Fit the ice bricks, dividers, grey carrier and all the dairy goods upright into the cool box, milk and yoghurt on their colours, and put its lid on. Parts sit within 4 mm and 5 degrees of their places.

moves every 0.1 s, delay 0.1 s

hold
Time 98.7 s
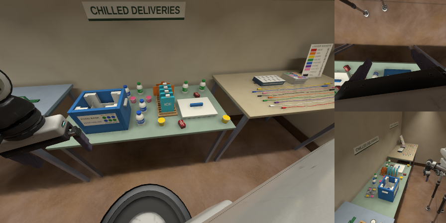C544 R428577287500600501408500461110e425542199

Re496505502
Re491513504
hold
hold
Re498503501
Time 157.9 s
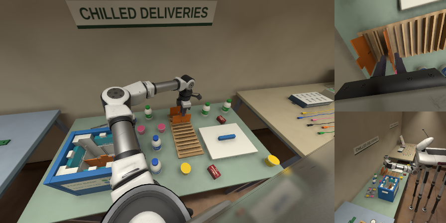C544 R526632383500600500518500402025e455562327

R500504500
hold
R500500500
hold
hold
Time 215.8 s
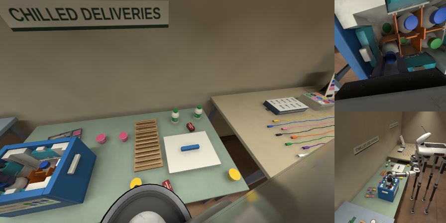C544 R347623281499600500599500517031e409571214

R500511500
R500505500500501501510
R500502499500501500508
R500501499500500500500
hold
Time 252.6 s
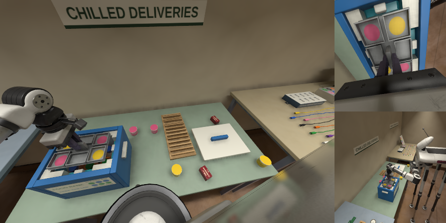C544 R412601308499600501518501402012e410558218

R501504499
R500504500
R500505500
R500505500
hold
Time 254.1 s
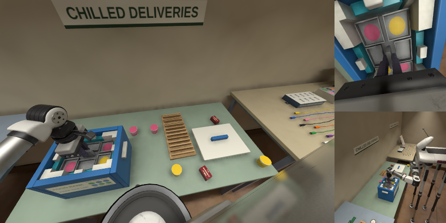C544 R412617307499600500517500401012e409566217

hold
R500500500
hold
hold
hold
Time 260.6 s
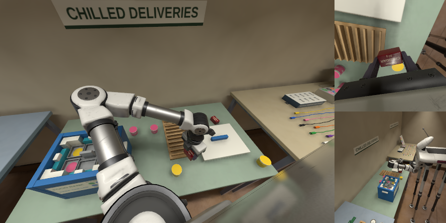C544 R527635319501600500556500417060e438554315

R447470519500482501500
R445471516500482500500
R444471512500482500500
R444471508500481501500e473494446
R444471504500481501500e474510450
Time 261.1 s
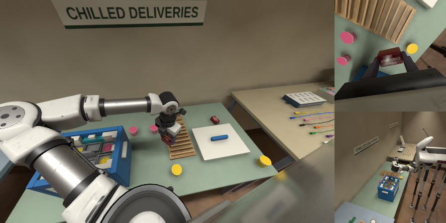C544 R498619328501600500579500439060e418547287

R443471500500482501500e478511450
R442472496500482500500e485503448
R443473493500481500500e490497447
R442477488500480501500e494498448
R441483484500480501500e497500448
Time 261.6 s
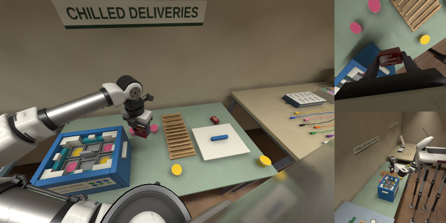C544 R467604328501600501595500469060e408550258

R441489480500480501500
R442494475500481500500e504500447
R444496470500483500500e509497446
R446497467500485500500
R449499464499488501500
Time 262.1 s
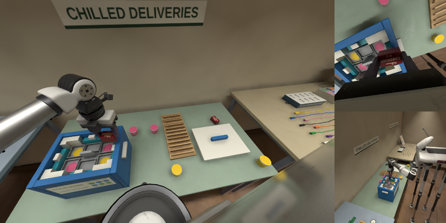C544 R437598316500600501600500504060e409550229

R454502463499492501500
R464507468500496500500
R476514476500498500500
R488524487
R496531495
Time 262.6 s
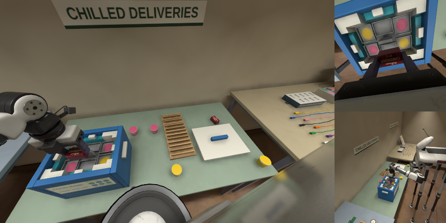C544 R415601299500600501598500518060e414555208

R500528499
R500520500
R500511500
R500504500
hold
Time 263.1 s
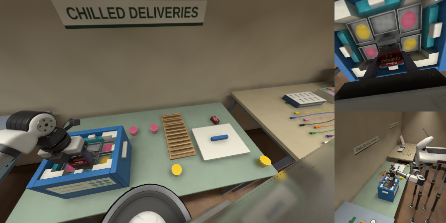C544 R414613297500600501598500518060e414561207

hold
hold
R501508500
R501515500499501500500
R500517500
R500513500
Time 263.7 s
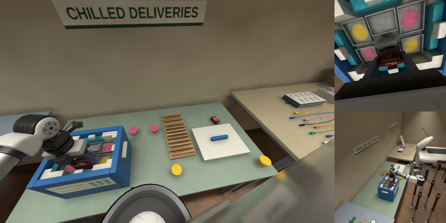C544 R414617297499600500599501517060e414563207

R500508500
R499503500500500500510
R500501500500500500508
R500499500
hold
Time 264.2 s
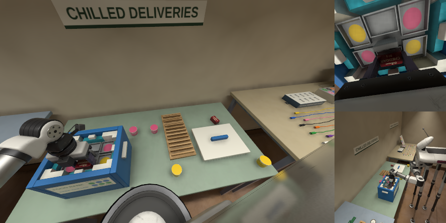C544 R414620297499600500599501517060e413564207

hold
hold
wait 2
R500490500
R500479500
R500468500
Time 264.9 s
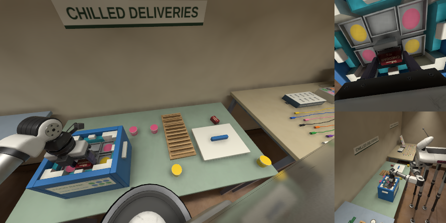C544 R414617297499600500599501517068e413563207

R501464502500500500488
R508470510
R516480522
R527489535500499500500
R536496545
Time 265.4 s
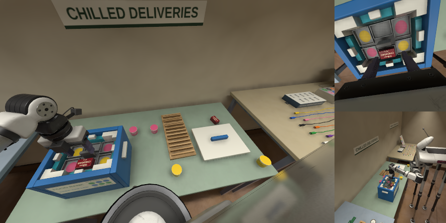C544 R419603304499600500598501517057e413555212

R541500549501499500500
R544502549502498500500
R546502548503498501500
R547503547503498501500
R548504546504497500500
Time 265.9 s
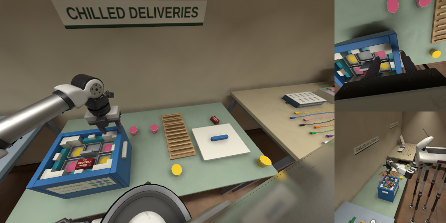C544 R441603329498600502598501520056e408548241

R549505544504497500500e504506561
R551508542504497501500e506515563
R552512541504497501500e513510562
R552515539504497501500e520502558
R552516537504497501500e524501556
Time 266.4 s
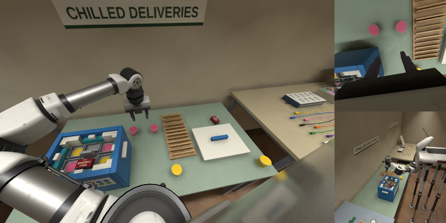C544 R468607352497600508597501526056e412549273

R553517534504497501500
R555517533504497500500
R556517531504497501500
R556518530504497501500
R557518528504497501500
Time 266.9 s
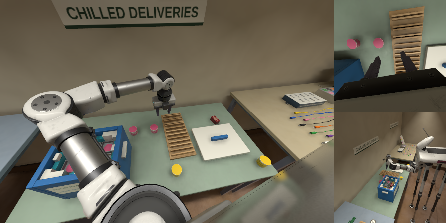C544 R497616369495599513595501531056e427550303

R557518527503497501500
R558517525503498501500
R559517523504497501500
R560518520504497501500
R560518519504497501500
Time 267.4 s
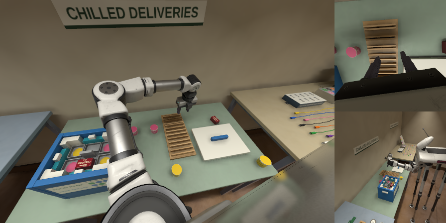C544 R529625382492598518593501537056e453554325

R560517518504498501500
R561517516503498501500
R561517513503498501500
R562518511503498501500
R562519509
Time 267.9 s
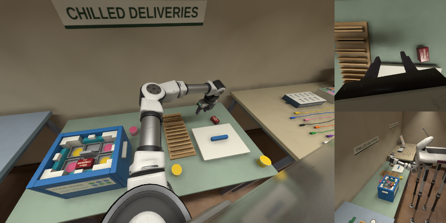C544 R562634390489597522591501541056e485562336

R560520507502499500500
R552525505
R542528503
R524525502
R510519502
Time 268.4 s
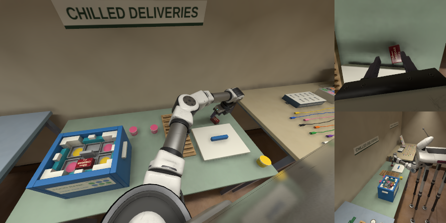C544 R589647393489597524591500542056e517574334

R501511502
R500505500
hold
hold
hold
R501505501
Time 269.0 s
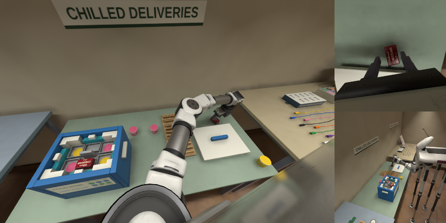C544 R590651393489596524591500542056e520578333

R503510502
R503512501
R502510501500500500477
R500507500
R500503500
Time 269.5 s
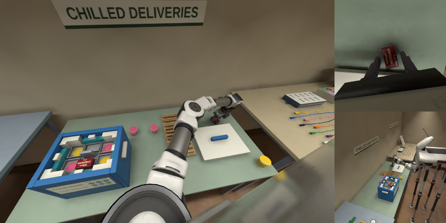C544 R591656394489596524591500542056e523580332

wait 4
R500500500500500500496
hold
hold
R500491500
R500480500
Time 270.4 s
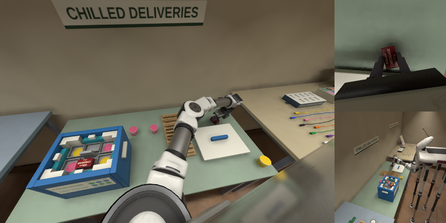C544 R591656394489596524591500542036e523581332

R500466500
R499458500
R494460498
R486467494
R470473488500499500500
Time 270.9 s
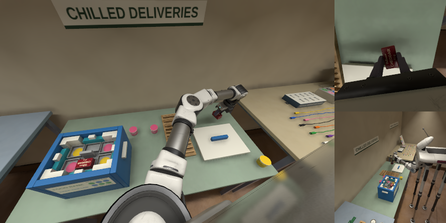C544 R590639393489596524591500542036e519572333

R456477483500497500500
R446480479499495500500
R443483476499493500500
R441484476499491500500
R441484475499489500500
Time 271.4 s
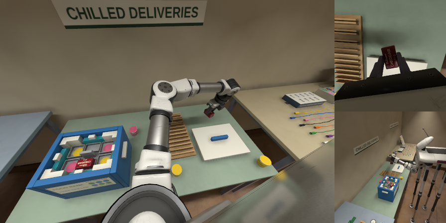C544 R568628384488596524588499548036e492559335

R441484476499486501500
R442484476500485501500
R441484475500484500500
R441484475499484500500e446499479
R441484476499483500500e447504477
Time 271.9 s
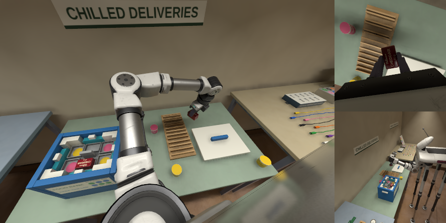C544 R537619371482596521574499567036e463548327

R441484476499483500500e449497471
R441483476500484500500
R442483475500484500500
R442484475499483500500
R441484475499483500500
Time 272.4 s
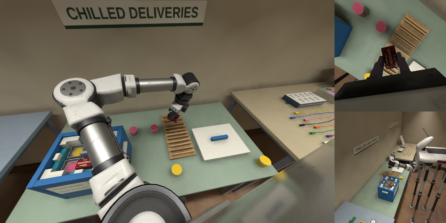C544 R506611358478596515551499586036e437546310

R441484476500483500500e463493451
R442484476500484500500e467496450
R442484475499484500500e471496448
R442484475499483500500e475496446
R441485475500483500500e479499446
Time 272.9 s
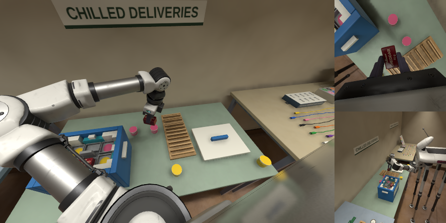C544 R475602345475597507524499597036e419542284

R441488475500484500500
R441492475500485501500
R441494475500486501500
R441496475500488500500
R441497475500490500500e494511453
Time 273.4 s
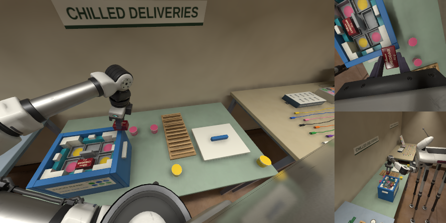C544 R444597331474596500495499600036e410542255

R442499475499493500500e498507456
R445501477499495500500e502502461
R456506482
R468513487500499501500
R483524493
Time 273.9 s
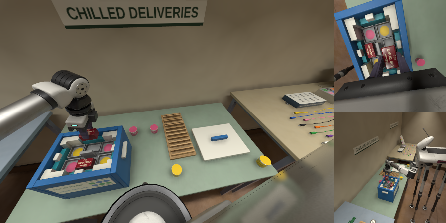C544 R415597319475597496483500599036e409546233

R494531497
R500527500
R501519501
R501510500
R500505500
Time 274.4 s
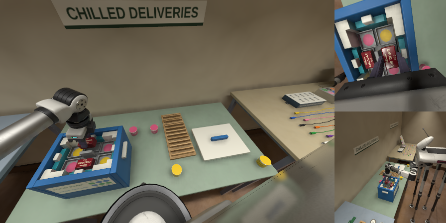C544 R410610317474596496483500599036e408552231

hold
hold
hold
R501507500
R501515501500500499500
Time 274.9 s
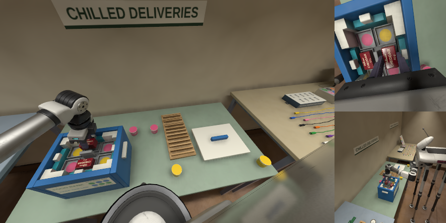C544 R410611317474596496483500599036e408553231

R500517501
R500514500
R501509499
R500504500500500500510
R499500500500500500505
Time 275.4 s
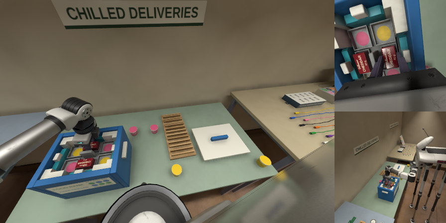C544 R410618317475597496483500599036e407556231

hold
hold
hold
hold
hold
